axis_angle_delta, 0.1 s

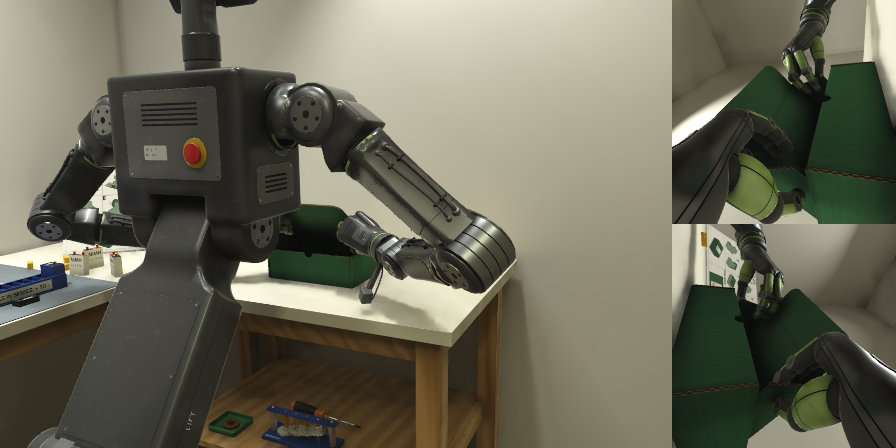R 386 -97 906, 87 42 -25, -24 80 55, 0, tips 13 38 123, 23 48 124, 6 57 125, -10 43 56, -22 42 51. L 386 100 905, 87 -43 -25, 24 81 -54, 41, tips 15 -18 124, 23 -74 125, 6 -74 125, -10 -41 63, -22 -40 58. Base. Camera -774 -676 1184, 87 47 -18, 47 -88 -3

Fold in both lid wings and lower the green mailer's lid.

right position: 0.1 0.0 -0.2; rotation: -0.46 0.87 -0.15 0.3; thumb: 0.9 1.4 -0.4; index: -0.3 -1.2 -0.6; middle: 0.0 -0.6 -0.2; ring: 0.0 0.0 0.0; little: 0.0 0.0 0.0
left position: -1.7 0.7 0.8; rotation: 0.35 0.62 -0.70 5.7; gripper: 4.1; thumb: 0.0 -0.1 0.0; index: 0.0 0.0 0.0; middle: 0.1 -0.1 0.0; ring: 0.0 0.0 0.2; little: 0.0 0.0 0.1
base: 0.0 0.0 0.0
